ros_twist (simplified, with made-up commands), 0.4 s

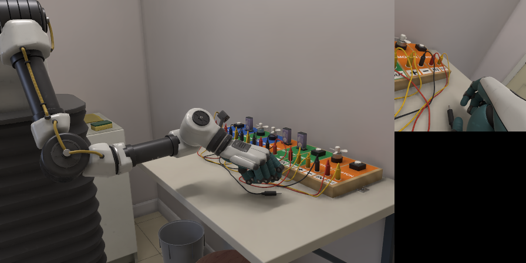R 467 -503 893, 34 -16 -93, 45 -84 31, 11, tips 17 28 106, 17 66 108, 7 44 74, -10 40 66, -21 40 59. Base. Camera -61 -1108 1261, 47 84 -28, 86 -50 -5

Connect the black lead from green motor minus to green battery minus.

twist: {linear: {x: -0.021, y: 0.012, z: -0.011}, angular: {x: 0.50, y: -0.49, z: -1.58}}
gripper: {position: 0.011}
thumb: {thumb_x: 0.000, thumb_y: 0.000, thumb_z: 0.000}
index: {index_x: 0.000, index_y: 0.000, index_z: 0.000}
middle: {middle_x: 0.000, middle_y: 0.000, middle_z: 0.000}
ring: {ring_x: 0.000, ring_y: 0.000, ring_z: 0.000}
little: {little_x: 0.000, little_y: 0.000, little_z: 0.000}
cmd_vel: {linear: {x: 0.000, y: 0.000}, angular: {z: 0.000}}
